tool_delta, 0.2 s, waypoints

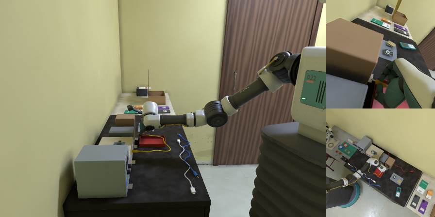R -117 504 1122, -28 96 3, 10 0 99, 0, tips 18 34 106, 19 54 108, 7 44 65, -10 42 58, -21 41 53. Base. Camera 538, 0 30 96, 100 -1 0

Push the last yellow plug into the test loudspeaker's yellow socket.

R502504500504505489500t500503499i501495498m500500500r500500500l501500500 B500500500
